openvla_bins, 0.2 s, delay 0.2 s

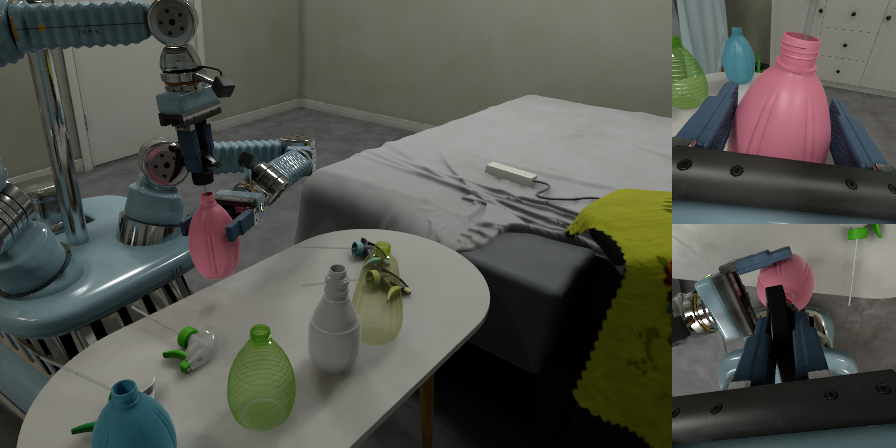R -228 -104 874, 6 90 43, -43 42 -80, 21. L -224 9 916, -34 42 -84, -94 -10 33, 82. Camera 571, 4 -89 -45

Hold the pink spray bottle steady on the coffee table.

129 129 129 128 128 128 40 128 128 128 128 128 128 208
